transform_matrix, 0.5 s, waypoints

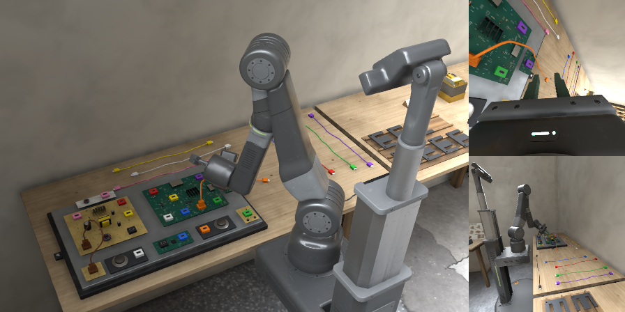R 396 87 144, 63 -49 -61, 37 -50 78, 30. Base. Camera -761 731 1206, 69 -39 -61, -48 -88 2
matrix: 0.687 0.365 0.628 0.396 0.714 -0.502 -0.488 0.087 0.137 0.784 -0.606 0.144; gripper: 0.030
base: 0.000 0.000 0.000

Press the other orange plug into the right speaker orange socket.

matrix: 0.897 -0.105 0.430 0.408 0.224 -0.732 -0.644 0.047 0.382 0.674 -0.633 0.119
